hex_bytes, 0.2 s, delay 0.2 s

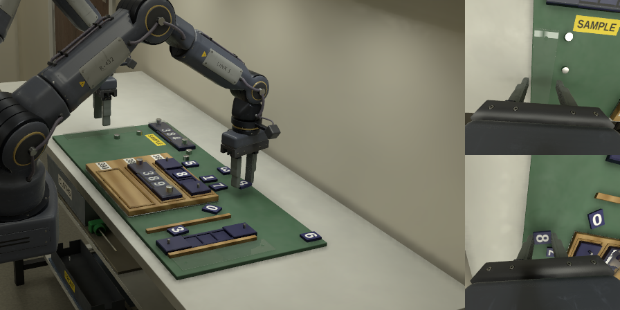R 62 682 1593, 0 100 0, -71 0 -71, 35. L -319 671 1945, 0 100 0, 48 0 -88, 57. Base. Camera 726, 2 36 93, 100 -6 0

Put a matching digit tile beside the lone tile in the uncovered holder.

76B8477B3802809451FF18008008008008008007C1800800800
